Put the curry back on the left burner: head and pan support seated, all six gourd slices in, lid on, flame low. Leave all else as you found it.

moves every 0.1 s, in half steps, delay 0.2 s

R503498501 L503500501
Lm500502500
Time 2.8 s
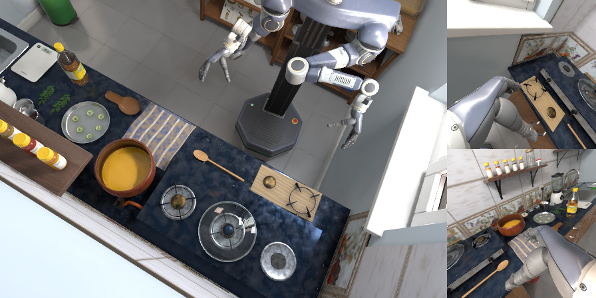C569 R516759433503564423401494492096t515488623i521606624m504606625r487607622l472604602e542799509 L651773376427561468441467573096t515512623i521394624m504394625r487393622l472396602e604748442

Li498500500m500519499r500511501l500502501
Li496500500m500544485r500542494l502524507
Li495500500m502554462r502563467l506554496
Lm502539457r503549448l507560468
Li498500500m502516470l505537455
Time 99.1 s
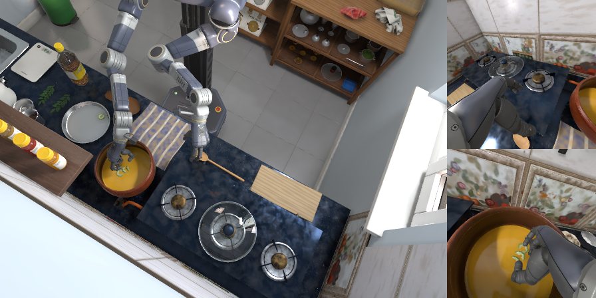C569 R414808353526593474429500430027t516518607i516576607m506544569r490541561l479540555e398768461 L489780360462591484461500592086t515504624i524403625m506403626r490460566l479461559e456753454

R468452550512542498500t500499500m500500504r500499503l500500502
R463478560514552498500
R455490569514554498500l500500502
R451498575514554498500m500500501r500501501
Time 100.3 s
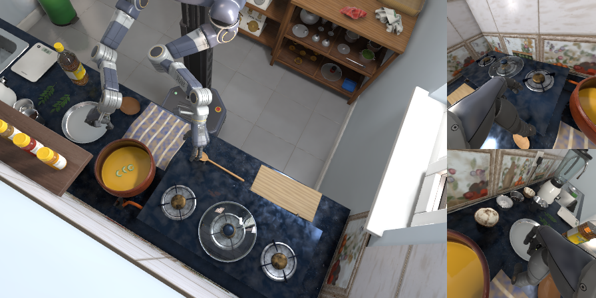C569 R385803393505598483405510530029t516516607i516578607m506543574r490540566l478539559e389770467 L489780360462591484461500592086t515504624i524403625m506403626r490460566l479461559e456753454

R461556561514552498500e465472507
R459558562513554500500e466470507
R461560561512552498500e480488509
R462566559512550498500e496506508
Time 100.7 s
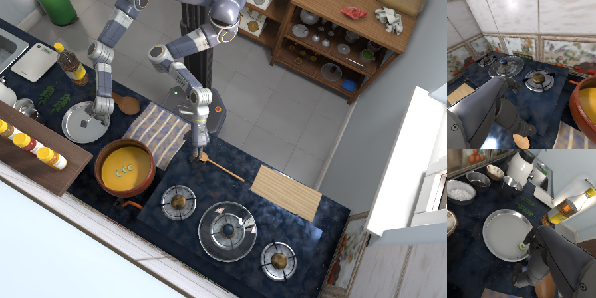C569 R376815407501600492425506565029t516516607i516578607m506543574r490540566l478539559e383767469 L489780360462591484461500592086t515504624i524403625m506403626r490460566l479461559e456753454

R467572555512544498500e508518506
R479574540506526498500e509522503
R489568525502508499500
R495540512
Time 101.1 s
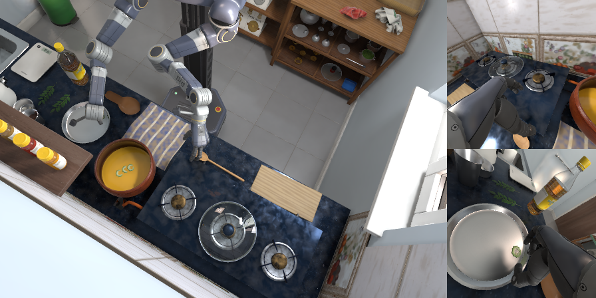C569 R369831418501600499448502586029t516516607i516578607m506543574r490540566l478539559e383770472 L489780360462591484461500592086t515504624i524403625m506403626r490460566l479461559e456753454

R499512504
hold
hold
hold
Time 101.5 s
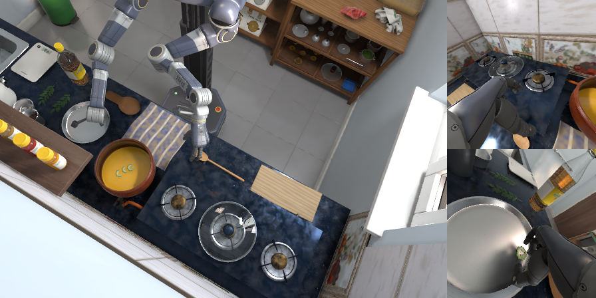C569 R368836419501600499448501586029t516516607i516578607m506543574r490540566l478539559e384772472 L489780360462591484461500592086t515504624i524403625m506403626r490460566l479461559e456753454

hold
R504496501
hold
hold
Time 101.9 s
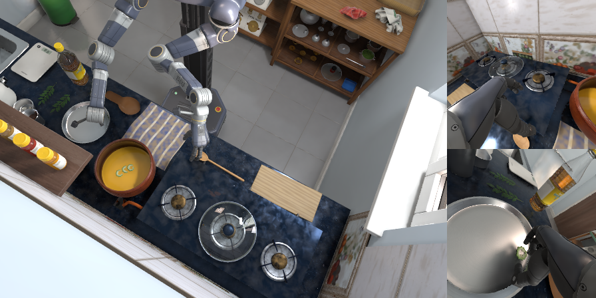C569 R368836419501600499448501586029t516516607i516578607m506543574r490540566l478539559e384772472 L489780360462591484461500592086t515504624i524403625m506403626r490460566l479461559e456753454

hold
R505512515
R507524527
R507532527
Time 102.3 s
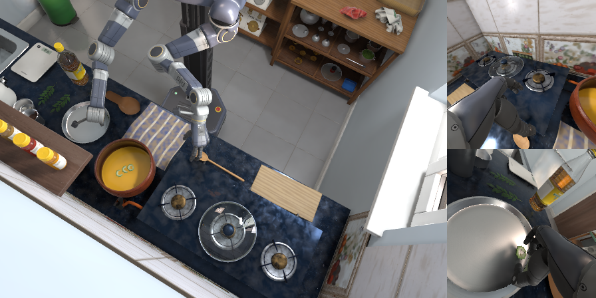C569 R368837420501600499448501586029t516516607i516578607m506543574r490540566l478539559e384773473 L489780360462591484461500592086t515504624i524403625m506403626r490460566l479461559e456753454

R506530519
R506518511
hold
hold
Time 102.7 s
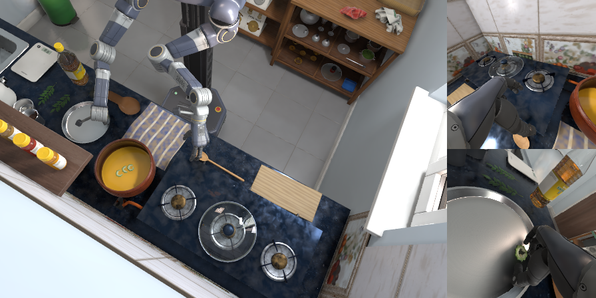C569 R369843424501600499448501586029t516516607i516578607m506543574r490540566l478539559e384777477 L489780360462591484461500592086t515504624i524403625m506403626r490460566l479461559e456753454

R501500502
R501502502
hold
hold
Rt501503500i501496501
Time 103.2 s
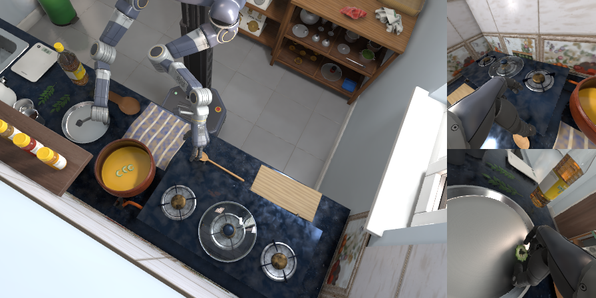C569 R369843424501600499448501586029t516516607i516577607m506543574r490540566l478539559e384777477 L489780360462591484461500592086t515504624i524403625m506403626r490460566l479461559e456753454

Rt501512500i501489501
Ri501489501
Rt501509499
Rt500497499i500499499
Rt500499498i501497498m500500497r500500498l501500498
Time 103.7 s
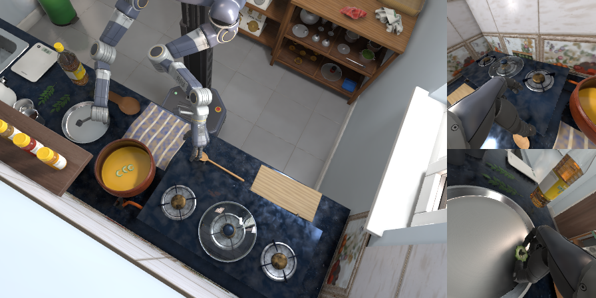C569 R369843424501600499448501586018t516523608i517570608m506543574r490540566l478539559e384777477 L489780360462591484461500592086t515504624i524403625m506403626r490460566l479461559e456753454

Rr500500497
Rt500503499i500496499m500500497l501501497
Ri500497500m500500497r500500497
Ri500496500m500500497r500500497l500500498
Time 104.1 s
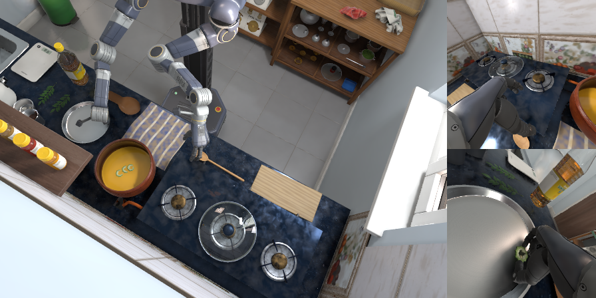C569 R369843424501600499448501586019t516522606i517569607m506543571r490540563l479539557e384777477 L489780360462591484461500592086t515504624i524403625m506403626r490460566l479461559e456753454

Rm500500497r500500497l500500498
Rm500500497r500500497l500500498
Rm500500497l500501498
hold
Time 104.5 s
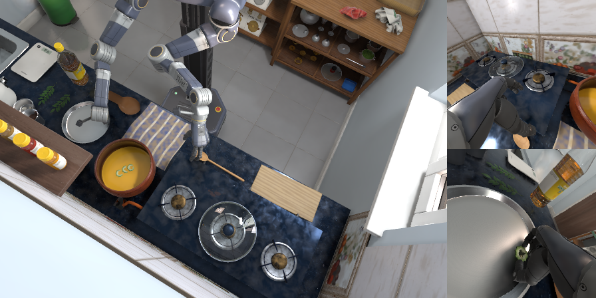C569 R369843424501600499448501586017t516523606i517568607m506544568r490540560l479540555e384777477 L489780360462591484461500592086t515504624i524403625m506403626r490460566l479461559e456753454

R503496501m500501498r499501499l500501499
R503478501
R504456499500498500500t501503499i501495499r500501499
R511434488498488501500
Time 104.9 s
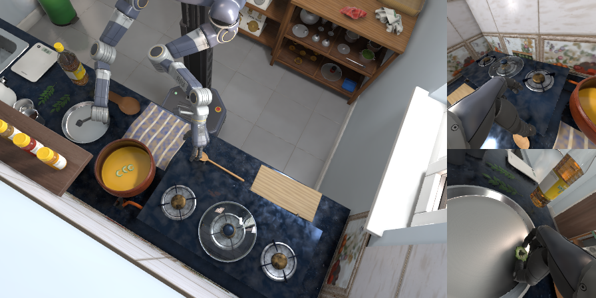C569 R370841424501600499448501586017t517524606i517567607m506544565r490541558l478541553e383777477 L489780360462591484461500592086t515504624i524403625m506403626r490460566l479461559e456753454

R519422473494476502500
R530422457490462503500e487470485
R537426446488450502500
R539428439488446502500
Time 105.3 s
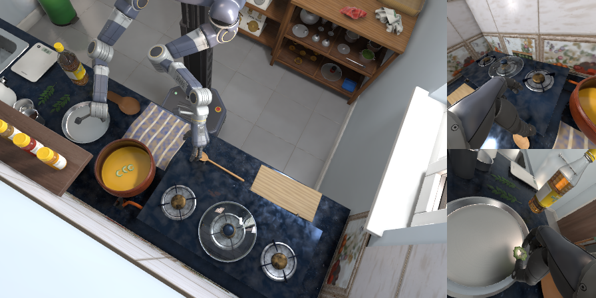C569 R373826418500600495434504575016t518524606i518567608m506545564r490542558l478541553e380773476 L489780360462591484461500592086t515504624i524403625m506403626r490460566l479461559e456753454

R540428436486446502500
R541430438486448502500
R539432439486448502500e496462480
R540440435486446502500e498462480
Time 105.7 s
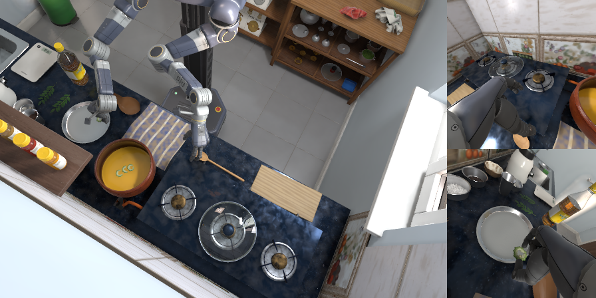C569 R381812405502599487412508546016t518524606i518567608m506545564r490542558l478541553e379766472 L489780360462591484461500592086t515504624i524403625m506403626r490460566l479461559e456753454

R541452432486446502500e502468480
R544466427486448502500e508476480
R546476422486448502500e513482481
R549486419486446502500e517486480
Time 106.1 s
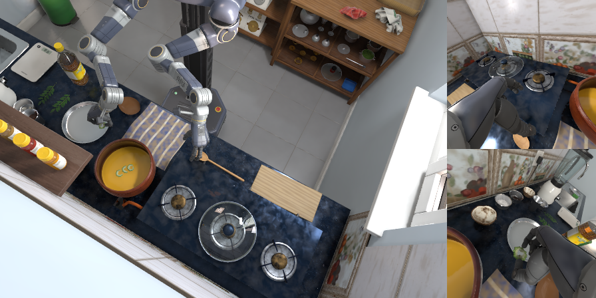C569 R391800388508597478400509502016t518524606i518567608m506545564r490542558l478541553e379759468 L489780360462591484461500592086t515504624i524403625m506403626r490460566l479461559e456753454

R549496417485446501500e519492481
R548502415485448501500e522494482
R547506417484448501500
R542518428485448501500
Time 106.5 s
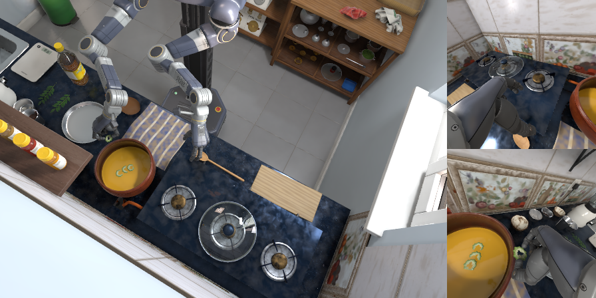C569 R401798371516595475406507466016t518524606i518567608m506545564r490542558l478541553e384756463 L489780360462591484461500592086t515504624i524403625m506403626r490460566l479461559e456753454

R535540440488454502500
R524576457490474501500
R515604474496492499500e542534493
R508600491e536530495
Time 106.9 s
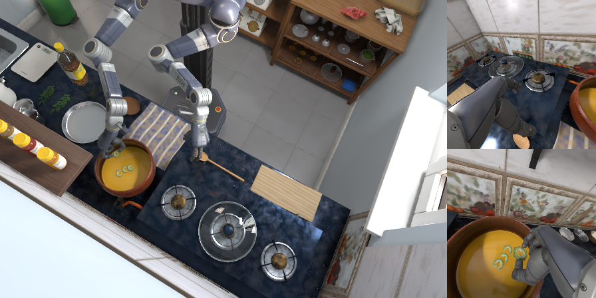C569 R410807355524593473425500434016t518524606i518567608m506545564r490542558l478541553e390759461 L489780360462591484461500592086t515504624i524403625m506403626r490460566l479461559e456753454

R501576502e527524498
R497544505
hold
hold
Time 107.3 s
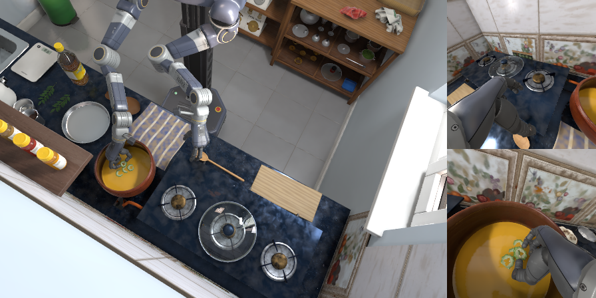C569 R411824353525593473425500433016t518524606i518567608m506545564r490542558l478541553e395764460 L489780360462591484461500592086t515504624i524403625m506403626r490460566l479461559e456753454

hold
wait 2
R501500504
hold
hold
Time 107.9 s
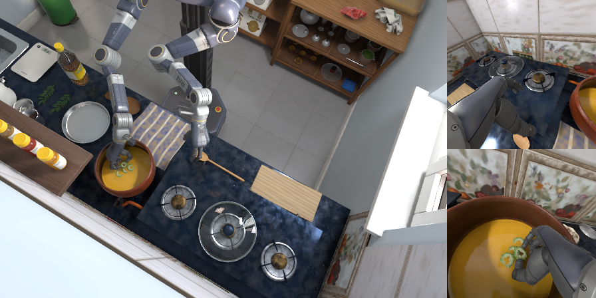C569 R411824353525593473425500434016t518524606i518567608m506545564r490542558l478541553e395765460 L489780360462591484461500592086t515504624i524403625m506403626r490460566l479461559e456753454

hold
Rt499501500i500497499
Rt500499500i500499500
Rt500498500i500502500
Rt500497500i500503500
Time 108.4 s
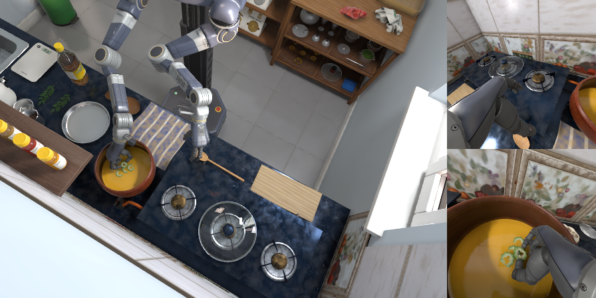C569 R411824353525593473425500434017t517524607i517567608m506545564r490542558l478541553e395765460 L489780360462591484461500592086t515504624i524403625m506403626r490460566l479461559e456753454

Rt499495500i499508500m500500502r500500501l500500501
Rt499493501i499510500m500499505r500498503
Rt499495500m500500506r500497504l501497503
Rm500500506r500499505l501498503
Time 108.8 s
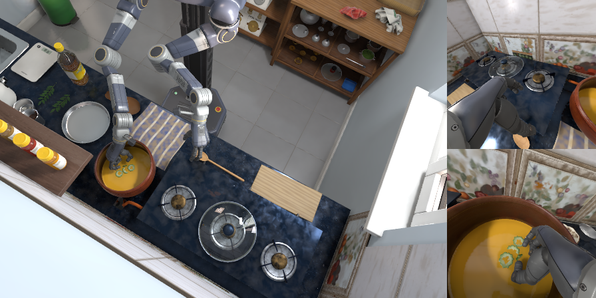C569 R411824353525593473425500434028t517517607i516576608m506544568r490540560l478541554e395765460 L489780360462591484461500592086t515504624i524403625m506403626r490460566l479461559e456753454

Rm500500505l500499503
Rr500501503l500500502
R501488504l500500502
R501468504r500500502
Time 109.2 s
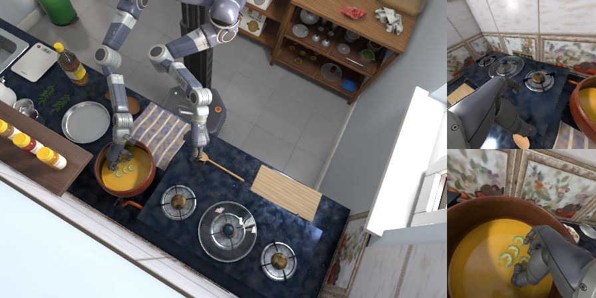C569 R411824353525593473425500434030t516516607i516578608m506544574r490540564l479539557e395765460 L489780360462591484461500592086t515504624i524403625m506403626r490460566l479461559e456753454

R501444502l500500502
R501424502
R501412502e482464495
R501408504e483460493
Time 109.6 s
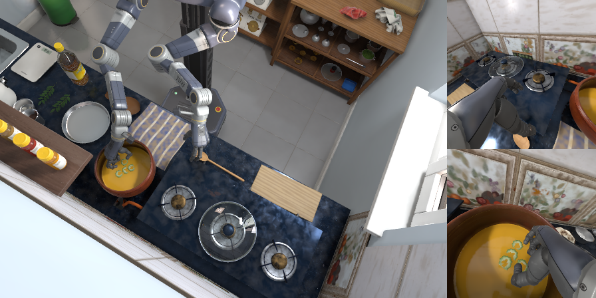C569 R411813353525593473425500434030t516516607i516578608m506544574r490540566l478539559e392761460 L489780360462591484461500592086t515504624i524403625m506403626r490460566l479461559e456753454

R501414502e489462493
R503426501e496468493
R503448501e499478496
R501476504
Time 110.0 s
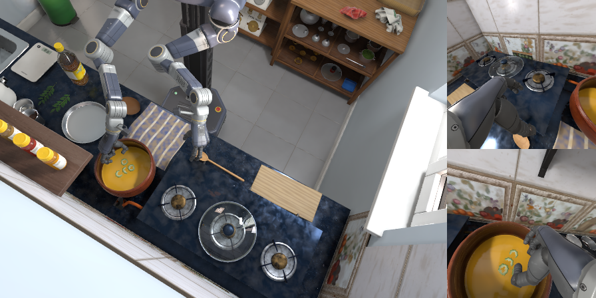C569 R411795353525593472425500434030t516516607i516578608m506544574r490540566l478539560e389753459 L489780360462591484461500592086t515504624i524403625m506403626r490460566l479461559e456753454

hold
hold
hold
Lt500501500i499499500r500500501
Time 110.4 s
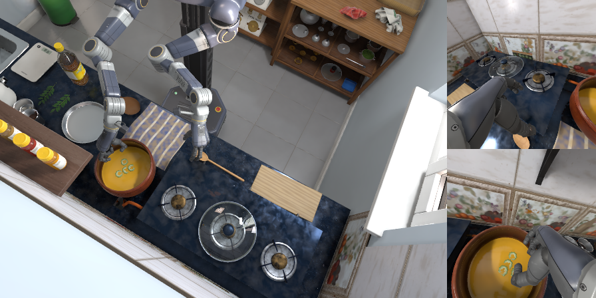C569 R411792353525593473425500434030t516516607i516578608m506544574r490540566l478539560e389752459 L489780360462591484461500592086t515504624i524403625m506403626r490460566l479461559e456753454

Lt500503500i499496500m499497500r500502512l500501504
R501498502 Lt500506500i498493500m499494500r498492537l501499526
Lt500507499i498493499m498492500r497460553l497476546
Lr497434539l492441538
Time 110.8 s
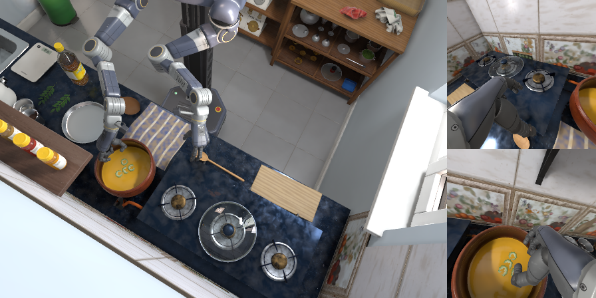C569 R411792353525593473425500434030t516516607i516578608m506544574r490540566l478539560e389752459 L489780360462591484461500592094t515507624i523398625m506400626r490462583l480463569e456753454

Lr499451516l491442516
Lr501476500l497462495
Lr500489498l500486494
Ll501494497
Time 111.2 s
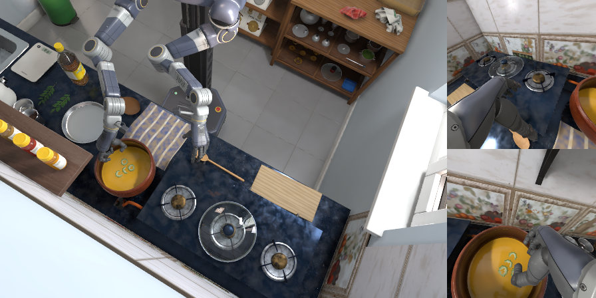C569 R411792353525593473425500434030t516516607i516578608m506544574r490540566l478539560e389752459 L489780360462591484461500592096t515512623i521394624m504394626r488400623l471401605e456753454

Rt500499503i499502504m500500503 Lr500495499
Rt502493510i500509512m499501517r500497508l501499503
Rt501484516i502519516m498520540r498505533l501499520
Rt497477512i503520511m498544545r497537553l498518543
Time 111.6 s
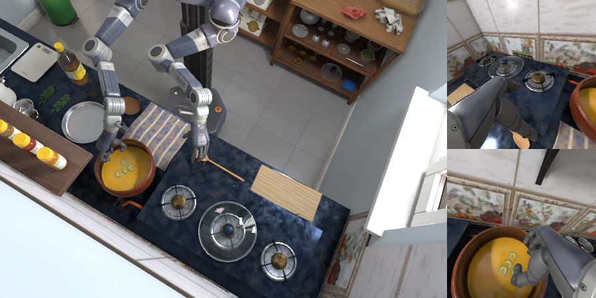C569 R411792353525593473425500434034t517514611i516582614m506543580r491538568l479538560e389752459 L489780360462591484461500592096t515512623i521394624m504394626r487393622l472396602e456753454

Rt500480505i505515503m499554530r494560544l491552542
Rt500488500m500542510r499558519l491561520
Rt499495499i502503499m500522500r503529502l495544498
Rm500509499r502514498l501518494
